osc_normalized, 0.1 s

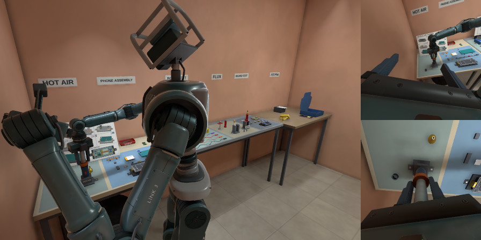R 521 -225 141, 1 -1 -100, -72 -70 0, 40. L 422 175 474, 44 -86 -25, -85 -31 -43, 110. Base. Camera 92 691 637, -11 -95 -29, -99 12 0

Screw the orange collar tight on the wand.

[0.000, 0.000, 0.000, 0.000, -0.004, -0.330, 0.45, 0.000, 0.000, 0.000, 0.000, 0.000, 0.000, -1.00, 0.000, 0.000, 0.000]
